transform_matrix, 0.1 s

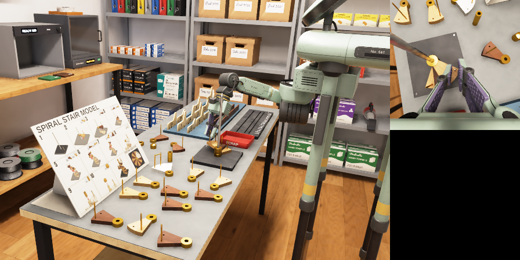R 555 50 94, 7 49 -87, 99 -13 0, 12. Base. Camera -26 1309 604, 44 -83 -34, -88 -48 4
matrix: 0.117 0.991 0.066 0.555 0.859 -0.134 0.494 0.050 0.498 -0.001 -0.867 0.094; gripper: 0.012
base: 0.000 0.000 0.000

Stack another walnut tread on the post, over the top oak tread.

matrix: 0.124 0.990 0.071 0.554 0.858 -0.143 0.494 0.037 0.499 -0.001 -0.867 0.116; gripper: 0.018
